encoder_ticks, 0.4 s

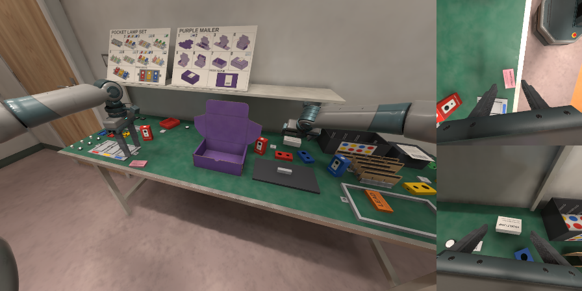R joints 109 29 -123 80 64 -51 79, 885 -264 85, 69 -15 -71, -21 -98 0, 120. L joints 110 64 -104 89 99 -94 -58, 597 506 98, 0 0 -100, -99 -14 0, 68. Torso joints 550. Base. Camera 142 18 492, 81 16 -57, 19 -98 0
3284,2375,647,2953,2778,1465,2943,120,3301,2781,862,3063,3169,978,1386,68,550,0,0,2048

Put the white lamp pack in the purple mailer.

3256,2359,650,2898,2786,1488,2916,120,3302,2781,863,3064,3170,977,1389,68,549,0,0,2048
